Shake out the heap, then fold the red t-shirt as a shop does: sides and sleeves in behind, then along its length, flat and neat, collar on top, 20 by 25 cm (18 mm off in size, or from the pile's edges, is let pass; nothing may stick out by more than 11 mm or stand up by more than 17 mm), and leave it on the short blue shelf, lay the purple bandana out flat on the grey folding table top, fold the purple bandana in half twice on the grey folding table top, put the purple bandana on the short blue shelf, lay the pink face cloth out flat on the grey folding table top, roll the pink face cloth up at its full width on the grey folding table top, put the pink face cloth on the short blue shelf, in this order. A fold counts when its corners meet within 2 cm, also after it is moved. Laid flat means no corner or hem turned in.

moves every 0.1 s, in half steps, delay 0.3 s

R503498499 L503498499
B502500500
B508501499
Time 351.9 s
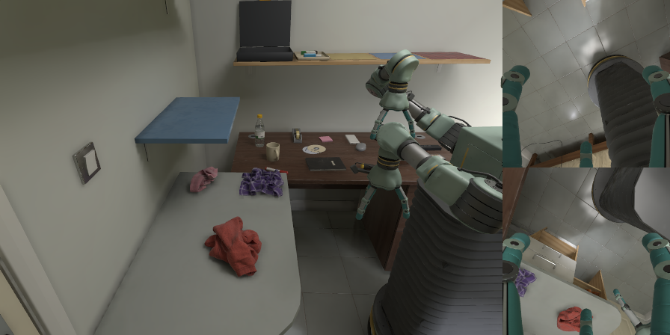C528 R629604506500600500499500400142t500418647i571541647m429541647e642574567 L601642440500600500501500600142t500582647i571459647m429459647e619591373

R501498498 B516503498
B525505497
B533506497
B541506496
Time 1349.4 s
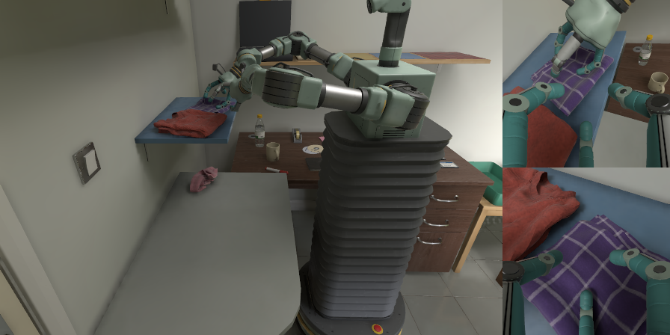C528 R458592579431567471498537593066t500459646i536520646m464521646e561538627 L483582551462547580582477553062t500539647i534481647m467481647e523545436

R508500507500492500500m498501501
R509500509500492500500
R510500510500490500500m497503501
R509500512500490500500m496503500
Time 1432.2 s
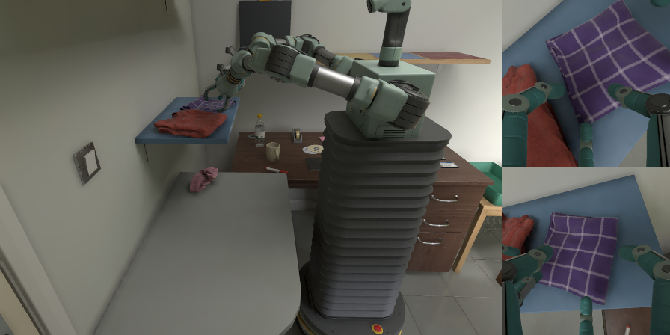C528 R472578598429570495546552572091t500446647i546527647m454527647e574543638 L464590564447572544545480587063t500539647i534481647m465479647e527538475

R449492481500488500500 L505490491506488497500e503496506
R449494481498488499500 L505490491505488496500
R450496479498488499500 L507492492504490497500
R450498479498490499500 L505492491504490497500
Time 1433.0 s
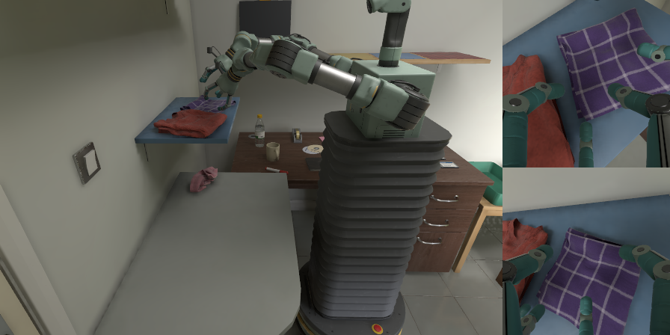C528 R453577593432571482535553578091t500446647i546527647m454527647e560542628 L464587563444572541532473591062t500539647i534481647m466480646e528534475

R454504472500494500500 L507494492505490498500
R455506471500494500500 L505494491504490497500
R456506472498494499500 L505494491504490497500
R464506474498494499500 L504494493504492497500
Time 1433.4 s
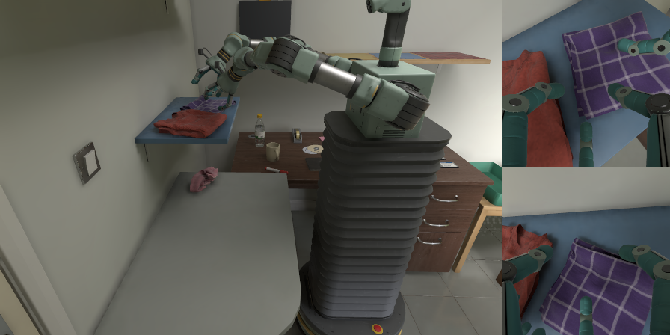C528 R444578589433572479532553578091t500446647i546527647m454527647e552543621 L464587562443572539526470592062t500539647i534481647m466480646e529533475

R473506478 L506496494504494497500
R485502485
hold
hold
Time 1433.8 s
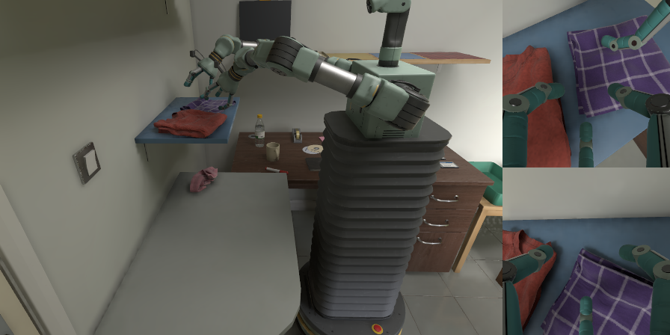C528 R437579584435572476530553579091t500446647i546527647m454527647e545545614 L464586561442572538520468592062t500539647i534481647m466480646e529532475

hold
hold
hold
R505496496
R506496497
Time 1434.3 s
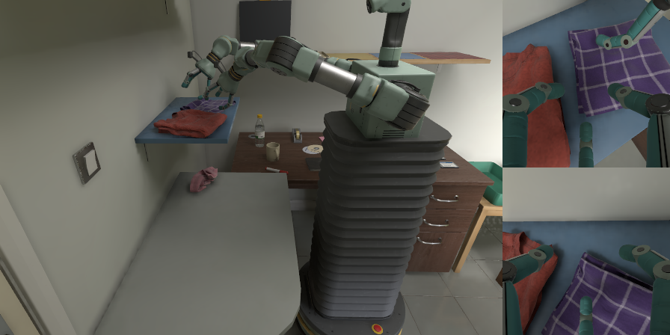C528 R435580584435572476530553579091t500446647i546527647m454527647e543545611 L465586561442572538519467592062t500539647i534481647m466480646e529532474

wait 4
R507498492
R509502487
R515506481500498500500
R519510478
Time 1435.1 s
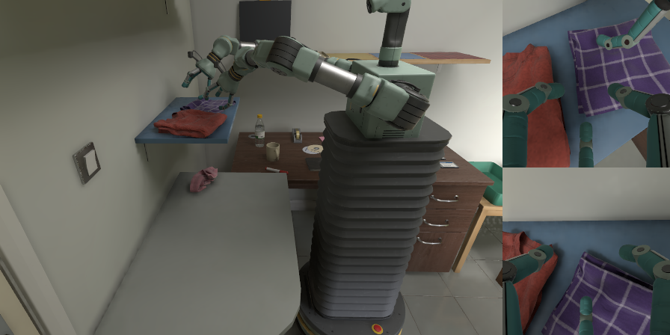C528 R435580584435572476530553579091t500446647i546527647m454527647e543545611 L465586561442572538519467592062t500539647i534481647m466480646e529532474

R520516477
R520518477
R517522477
R515524481
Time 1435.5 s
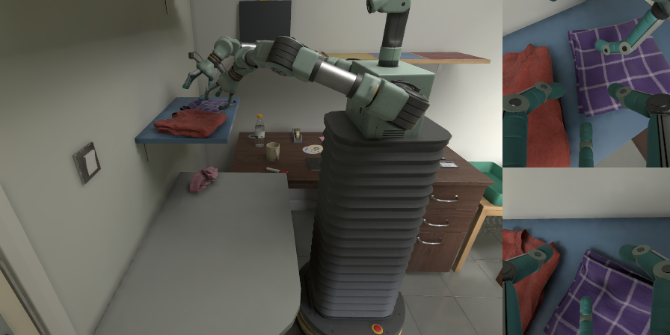C528 R437581581435572475529553579091t500446647i546527647m454527647e544546612 L465586561442572538519467592062t500539647i534481647m466480646e529532474

R513526484
R511526488
R508524490
R506518494
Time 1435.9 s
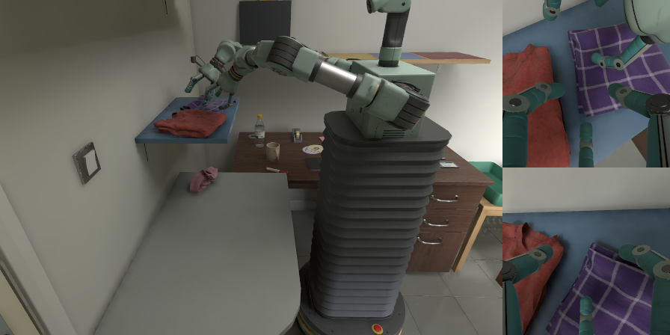C528 R439584578435572475529553579091t500446647i546527647m454527647e545547614 L465586561442572538519467592062t500539647i534481647m466480646e529532474

R505510496
R504502497502500501500
R505498496
hold
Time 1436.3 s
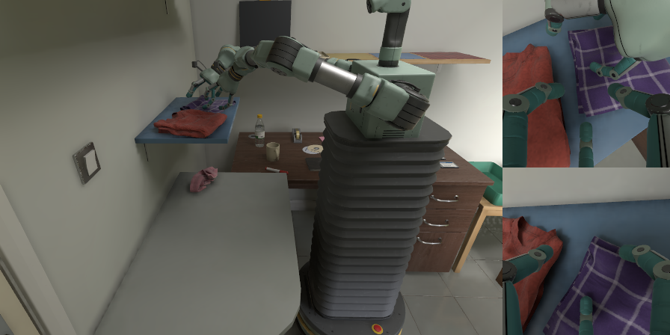C528 R440589577435572475529553579091t500446647i546527647m454527647e545549615 L465586561442572538519467592062t500539647i534481647m466480646e529532474

hold
hold
R501496498
R500496500
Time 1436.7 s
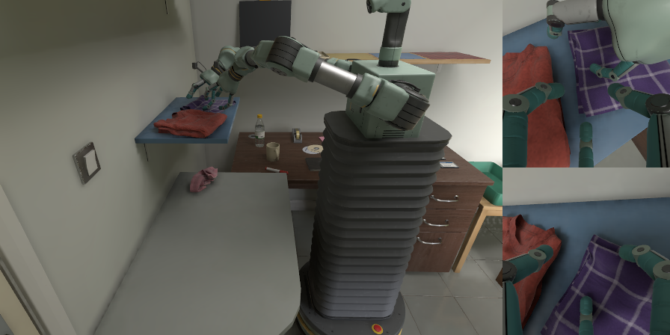C528 R440590577435572476529553580091t500446647i546527647m454527647e545549615 L465586561442572538519467592062t500539647i534481647m466480646e529532474

R497496501
R497496501
R497496501
R497498501
R498498499
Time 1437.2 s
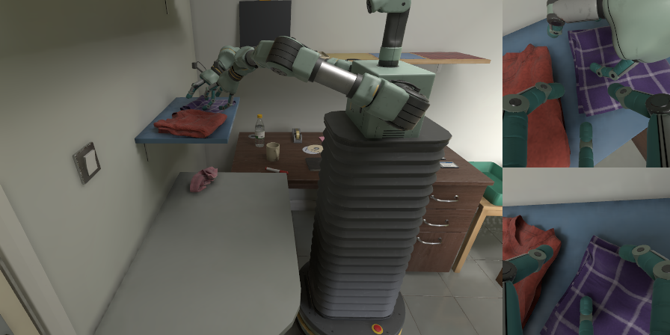C528 R439590577435572476529553580091t500446647i546527647m454527647e545549615 L465586561442572538519467592062t500539647i534481647m466480646e529532474

R498498499
R497496501
R499496502
hold
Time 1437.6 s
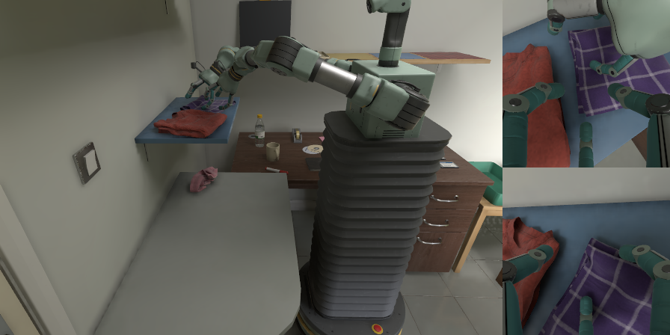C528 R438590578435572476529553580091t500446647i546527647m454527647e544550614 L465586561442572538519467592062t500539647i534481647m466480646e529532474

R503498499
hold
hold
hold
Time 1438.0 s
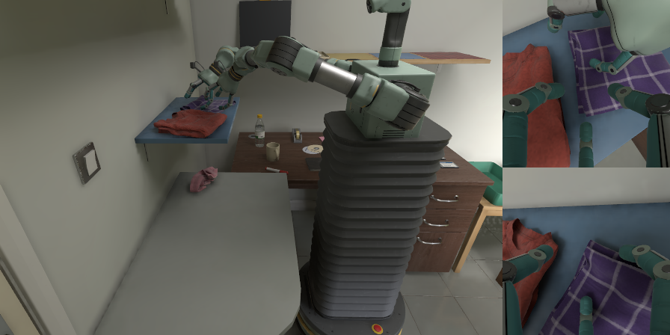C528 R437590578435572476529553580091t500446647i546527647m454527647e544550614 L465586561442572538519467592062t500539647i534481647m466480646e529532474

R501498498
hold
R498498499
R498498499
R498498499
R498496499
hold
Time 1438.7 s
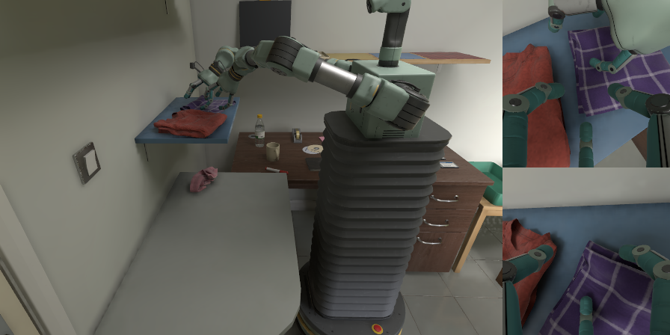C528 R437590579435572476529553580091t500446647i546527647m454527647e544550613 L465586561442572538519467592062t500539647i534481647m466480646e529532474

R498496499
R498496499
hold
R501496498
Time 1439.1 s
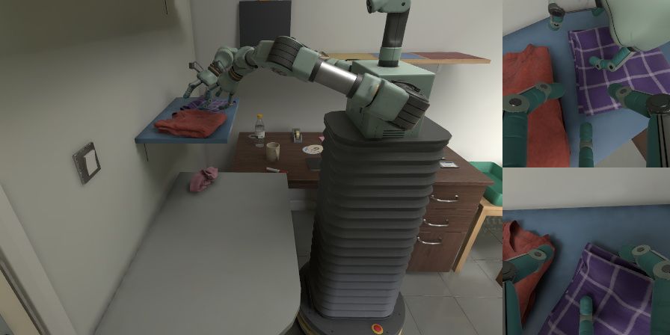C528 R436591579435572476529553580091t500446647i546527647m453527647e543550613 L465586561442572538519467592062t500539647i534481647m466480646e529532474

hold
hold
hold
hold
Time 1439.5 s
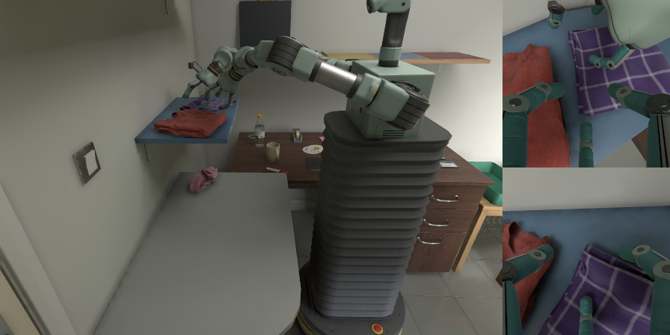C528 R435591579435572476529553580091t500446647i546527647m453527647e542551612 L465586561442572538519467592062t500539647i534481647m466480646e529532474

R502498496
R501498498
R498498499
R498498499
R498498499
R498496499
R498496499
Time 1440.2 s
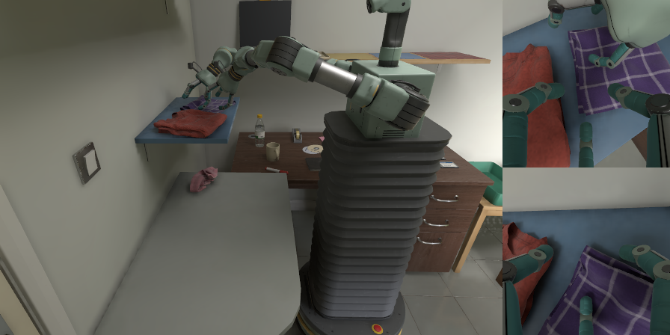C528 R434591580435572476529553580091t500446647i546527647m453527647e542551612 L465586561442572538519467592062t500539647i534481647m466480646e529532474

R498496499
hold
hold
hold
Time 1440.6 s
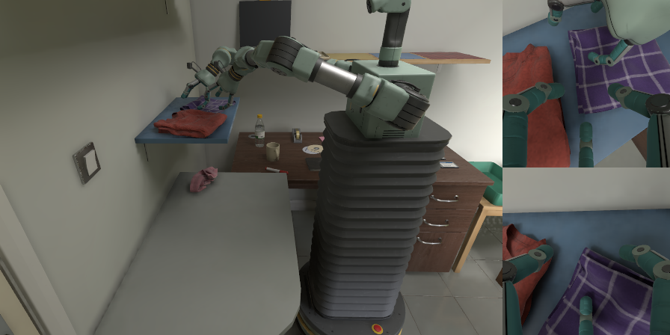C528 R433591580435572476529553580091t500446647i546527647m454527647e541551611 L465586561442572538519467592062t500539647i534481647m466480646e529532474

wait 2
R503498499
R501498498
R498498499
R498496499
R498496499
R498496499
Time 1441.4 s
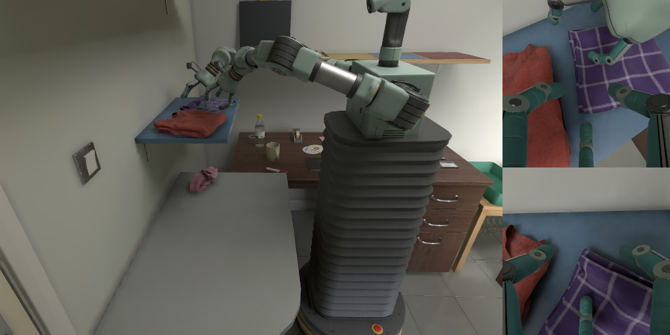C528 R433591580435572476529553580091t500446647i546527647m454527647e541551610 L465586561442572538519467592062t500539647i534481647m466480646e529532474

R498496499
R497496501
R498498499
R498498499
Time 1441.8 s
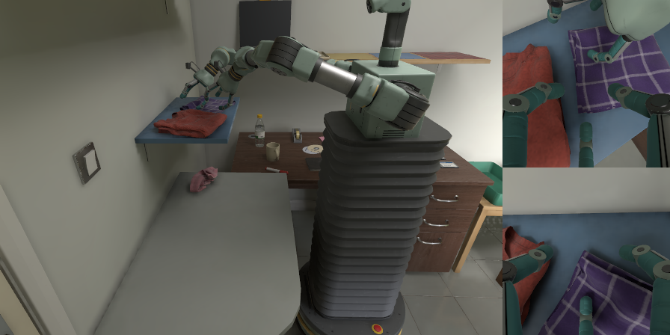C528 R432591581435572476529553580091t500446647i546527647m453527647e540552609 L465586561442572538519467592062t500539647i534481647m466480646e529532474

hold
hold
hold
hold
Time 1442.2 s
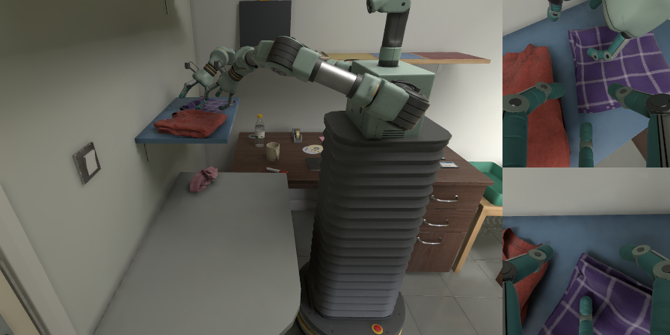C528 R431591581435572476529553580091t500446647i546527647m453527647e539552608 L465586561442572538519467592062t500539647i534481647m466480646e529532474

Rm500501500
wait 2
R504488497
R505478498
R507464499
R509456500
R516452504
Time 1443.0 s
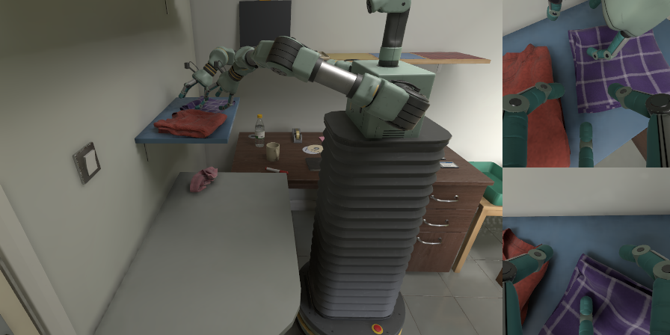C528 R430590581435572476529553580091t500446647i546527647m454527647e539552608 L465586561442572538519467592062t500539647i534481647m466480646e529532474

R523454508
R533460511
R538466514
R543474517
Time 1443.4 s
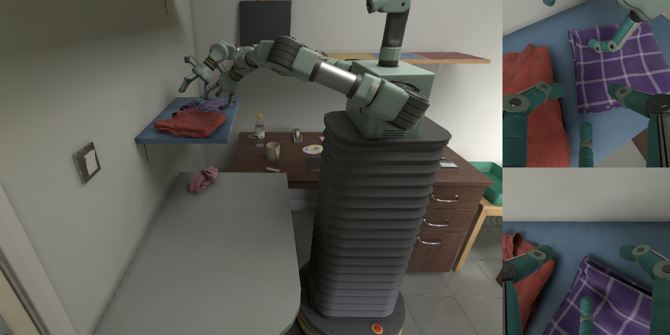C528 R431585582435572476529553580091t500446647i546527647m454527647e540549608 L465586561442572538519467592062t500539647i534481647m466480646e529532474

R544478515
R539484512
R532488508
R520492504
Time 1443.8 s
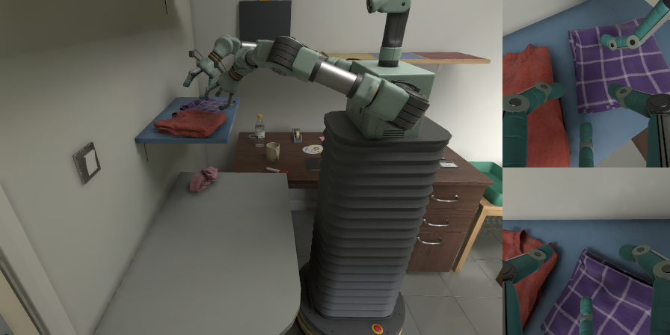C528 R437579585435572476529553580091t500446647i546527647m454527647e544545613 L465586561442572538519467592062t500539647i534481647m466480646e529532474

R512494500
hold
hold
L498496499
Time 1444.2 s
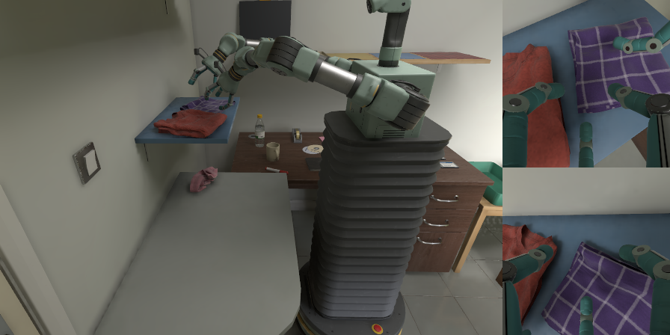C528 R442577587435572476529553580091t500446647i546527647m454527647e549544618 L465586561442572538519467592062t500539647i534481647m466480646e529532474

L493496501
L484496505500502500500
L477498508499504502500
L473498508499506502500
L472500510501506503500
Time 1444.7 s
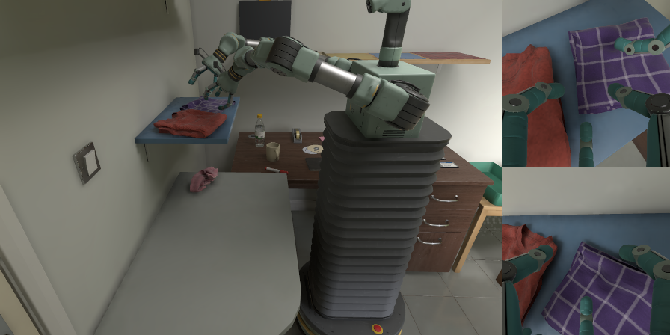C528 R442577587435572476529553580091t500446647i546527647m454527647e549544618 L464586561442572538519467592062t500539647i534481647m466480646e529533475

L471500507502506501500
L473502508502508501500
L478510506
L482516504
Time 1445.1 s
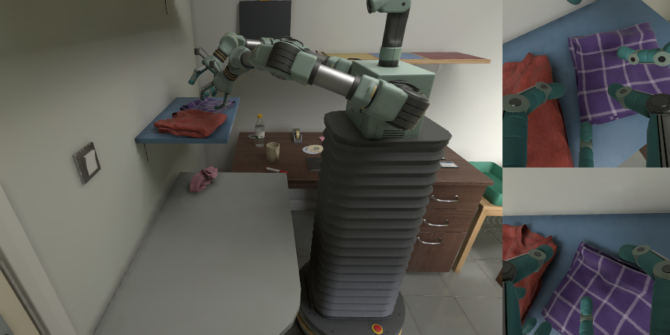C528 R442577587435572476529553580091t500446647i546527647m454527647e549544618 L459586563443572539522468592062t500539647i534481647m466480646e528536478

L490524501
L497526501
L503526499
L505520496
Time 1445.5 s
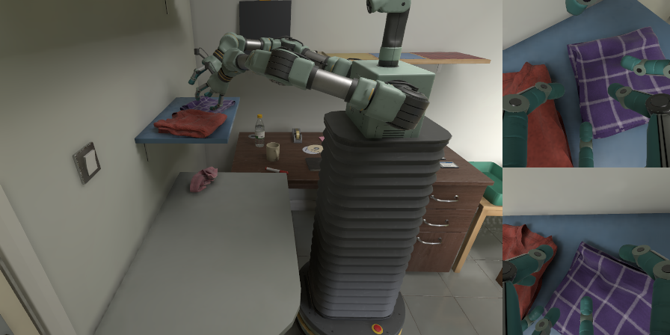C528 R442577587435572476529553580091t500446647i546527647m454527647e549544618 L454588565444572541525467591062t500539647i534481647m466480646e528542481

L505510496
hold
hold
hold
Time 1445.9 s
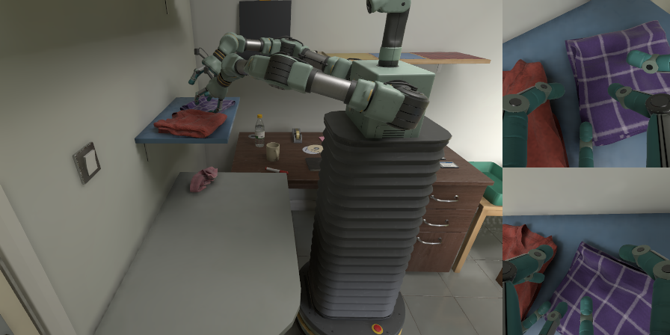C528 R442577587435572476529553580091t500446647i546527647m454527647e549544618 L454593565444572541525467591062t500539647i534481647m466480646e527545482

L505498496
L507498495m499499501
L510498494
L510498494
L510498494
L509498496
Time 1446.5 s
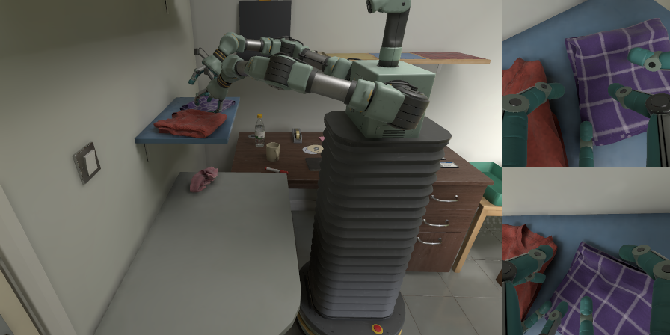C528 R442577587435572476529553580091t500446647i546527647m454527647e549544618 L454593565444572541525467591061t500539647i534481647m467481646e527545482

L509498496m497498501
L511498497m496498501
L509498496
hold
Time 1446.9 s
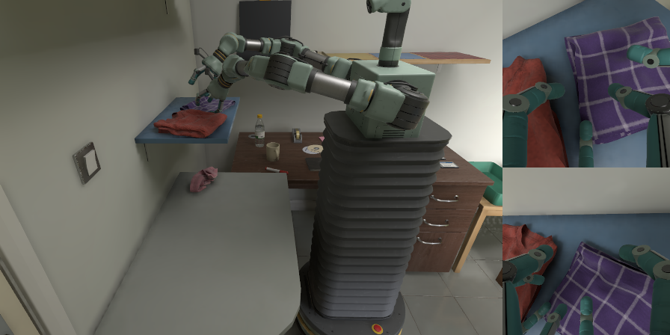C528 R442577587435572476529553580091t500446647i546527647m454527647e549544618 L454593565444572541525467591061t500539647i534481647m468481647e527544481

Lm495498500
hold
hold
R509496500 L502484496m495498501
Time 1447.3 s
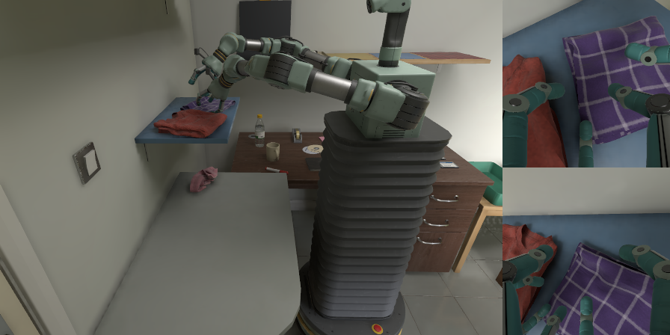C528 R442577587435572476529553580091t500446647i546527647m454527647e549544618 L455593565444572541525467591061t500539647i534481647m467481646e527544480

R519494503 L503470495500502500500
R538492509 L511448492m495498501
R557490513 L525438488m500500499
R572490514 L544440478m503501499
R580492512e556494549 L557450470499502502500
R581496510502502501500 L563466464501508507500
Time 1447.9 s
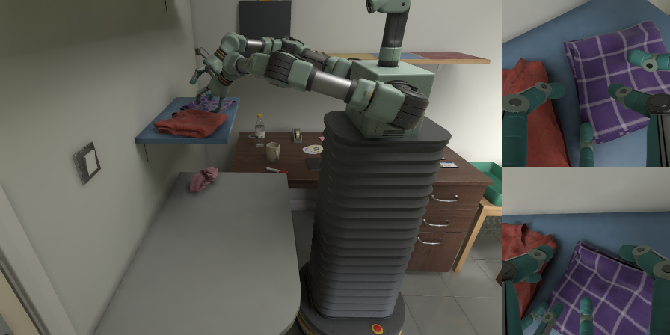C528 R444577588435572476529553580091t500446647i546527647m454527647e551544620 L455590564444572542526467591064t500539647i534481647m463479647e527542480

R579496506503504504500 L558480461504516514500
R575496504506506506500 L551492457507524517500
R575496504506508506500 L547496455507530520500
R573496504509508505500 L545496454507532520500
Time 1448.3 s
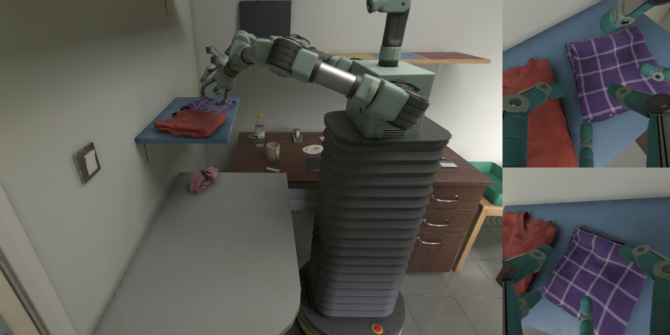C528 R456576590434572476529553580091t500446647i546527647m454527647e561543629 L463581561444571542527468591062t500539647i534481647m465480646e528532472

R575498504509508505500 L545496454508534523500
R576496503509508505500 L547498455509534521500
R577496501508508507500 L548498453508534523500
R574498497509508505500 L550500454508532523500
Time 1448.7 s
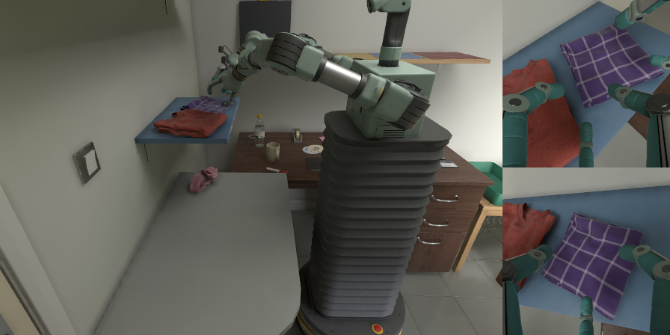C528 R467576592431570481530552580091t500446647i546527647m454527647e571543636 L470580555443564552542468585062t500539647i534481647m466480646e527529457

R571498495509506505500 L549502456508532523500
R566500495509504505500 L551504457511530522500
R565504494507502504500 L551506457513530523500
R564508492507500504500 L553508456514530521500
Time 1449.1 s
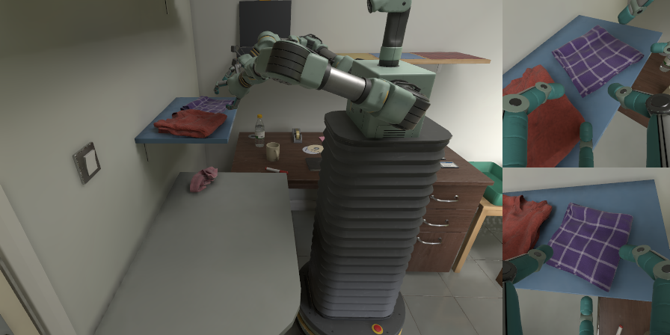C528 R479576592428569487532549581091t500446647i546527647m454527647e580544641 L477580548447554565561471574062t500539647i534481647m466480646e526533441

R563512489510500503500e528504511 L554510459514530524500
R564514487510500503500 L554514459514530524500e510584423
R563516484509500505500 L554518459514530524500e513594430
R563520484509500505500 L553520461513530523500e518590434
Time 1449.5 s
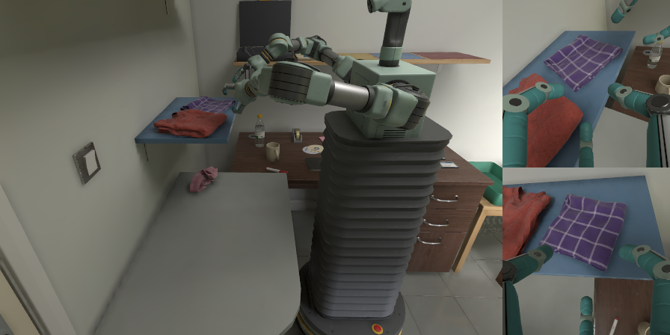C528 R490576592426567492533546582091t500446647i546527647m454527647e586546644 L485580541453543577577476560062t500539647i534481647m466480646e526542426

R560522482509500505500 L552522462513530523500e522586439
R552520485508500502500 L547518469512526520500e521568450
R539514487506500501500 L537514474510520515500e518552467
R525508491 L524506486507512508500e511526481
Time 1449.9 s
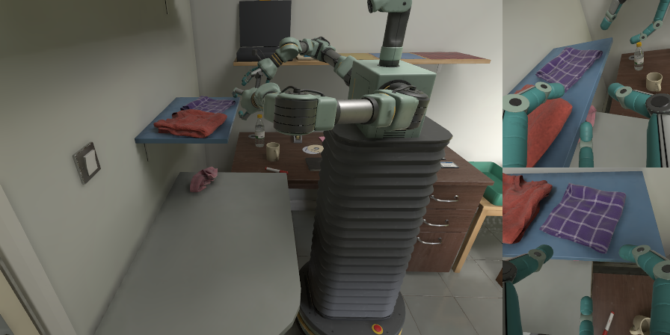C528 R500579590424565496532542585091t500446647i546527647m454527647e592548646 L494583535463531588588483544062t500539647i534481647m466480646e528557413

L511502492503506504500e505514491
Le500500500
hold
hold
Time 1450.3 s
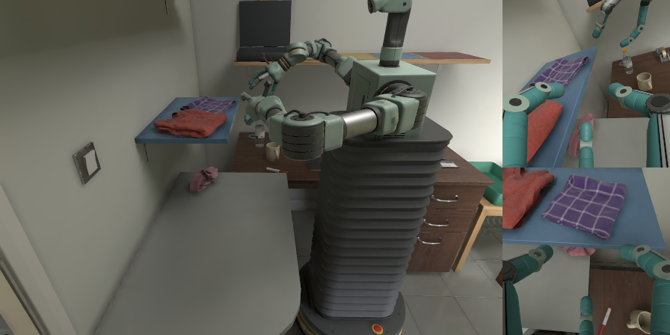C528 R509583588423564499531539587091t500446647i546527647m454527647e594549647 L502586530473521594595491529062t500539647i534481647m466480646e531567406

hold
hold
R502500496 L504502497
R502510496e494512499 L504512497e499516502
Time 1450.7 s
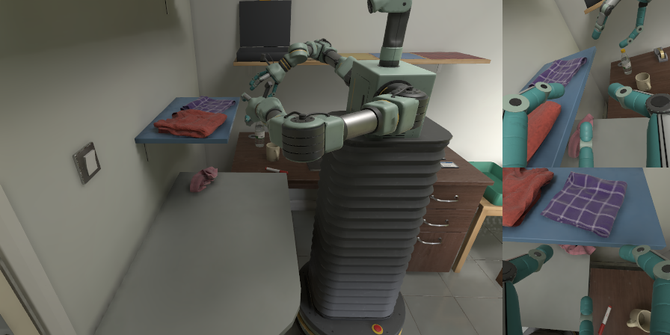C528 R509583588423564499531539587091t500446647i546527647m454527647e594549647 L502586530474521594596492528062t500539647i534481647m466480646e531567405

R502526496e494528499 L503528499e499532502
R503544499e496546500 L503546499e499548502
R503554499e496552500 L503556499e499556502
R503550499e496548498 L504550497e499552502
R502548496e496548498 L504548497e499552502
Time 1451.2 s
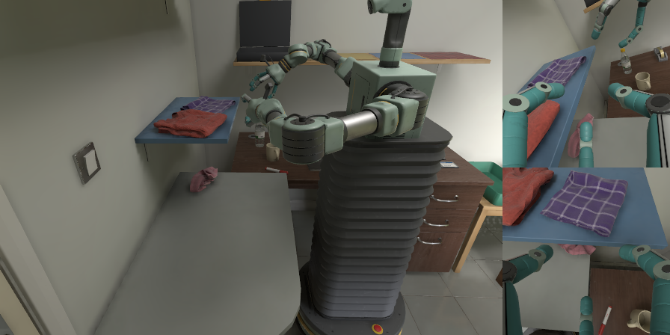C528 R509585588423564499531539587091t500446647i546527647m454527647e593551647 L502588530474521594596492528062t500539647i534481647m466480646e531569405

R504550497e496552498 L504550497e499552502
R504548497e495552497 L504548497e499550502
R504546497e496550498 L502546496e499548502
R502546496e495550497 L501546498e499548502
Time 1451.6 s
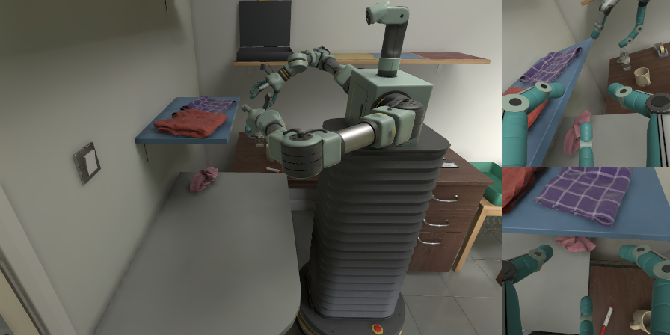C528 R509595588423564499531539587091t500446647i546527647m454527647e594559647 L502598530474521594596492528062t500539647i534481647m466480646e531578405

R502550496e495554497 L501550498e499552502
R501554498e495556497 L503554499e499554502
R503550499e496554498 L504550497e499552502
R503538499e496548498 L504538497e499540502
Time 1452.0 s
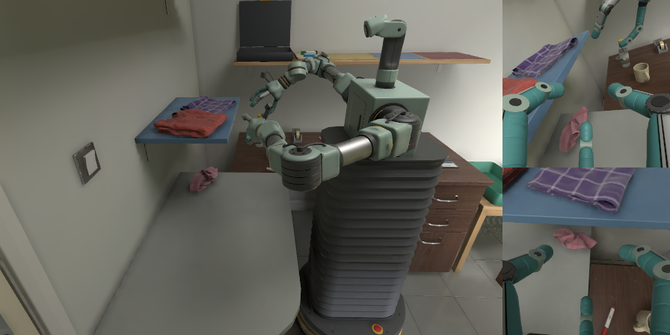C528 R509603588423564499531539587091t500446647i546527647m454527647e594568647 L502606530474521594596492528062t500539647i534481647m466480646e532587405

R504520497 L504520497
hold
hold
hold
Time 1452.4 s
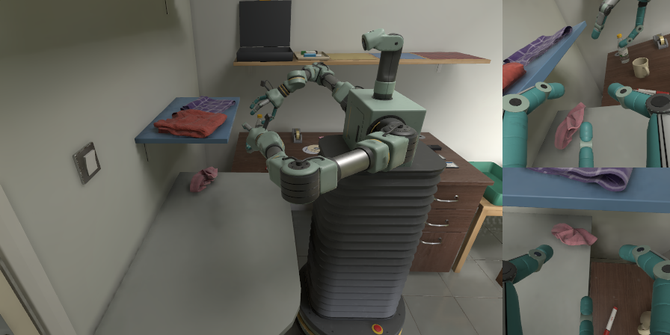C528 R509612588423564499531539587091t500446647i546527647m454527647e594578647 L502614530474521594596492528062t500539647i534481647m466480646e531596405

hold
hold
L505504507
L512506516
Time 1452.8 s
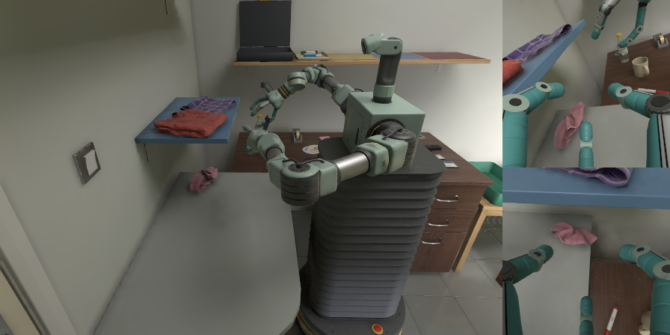C528 R509613588423564499531539587091t500446647i546527647m454527647e593579647 L502616530474521594596492528062t500539647i534481647m466480646e531597405

L515510522e489532524
L516510525e490540522
L516510525
R501496498 L516508525
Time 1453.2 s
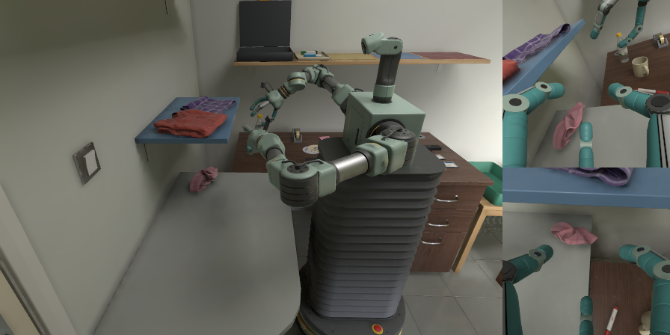C528 R509613588423564499531539587091t500446647i546527647m454527647e593579647 L503617531474521594596492528062t500539647i534481647m466480646e531598406

hold
L510502508
hold
hold
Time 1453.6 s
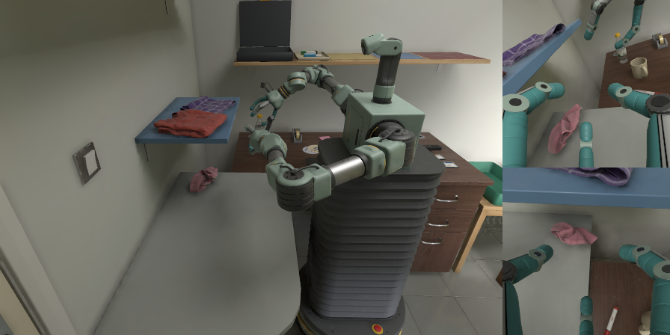C528 R509613588423564499531539587091t500446647i546527647m454527647e593580647 L505619536474521594596492528062t500539647i534481647m466480646e529604410

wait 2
R504494497 L501494498
R504484497e496484498 L501484498e499490502
R504468497e496468498 L501468498e500474500
R501450498e496450498 L504450497e500456500
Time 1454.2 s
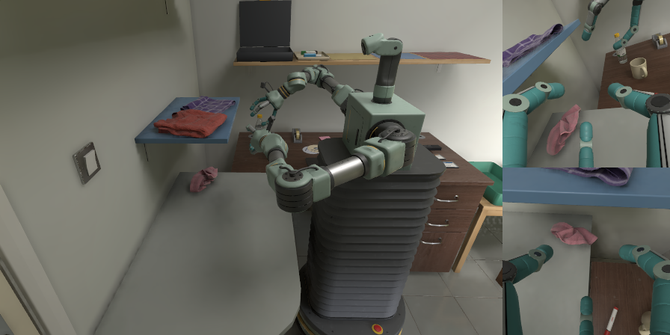C528 R509613588423564499531539587091t500446647i546527647m454527647e593580647 L506619537474521594596492528062t500539647i534481647m466480646e529606411

R502434496e496442498 L504436497e499440502
R501436498e496444498 L504438497e499440502
R504440497e496448498 L502442496e499444502
R503450499e496452500 L503450499e499452502
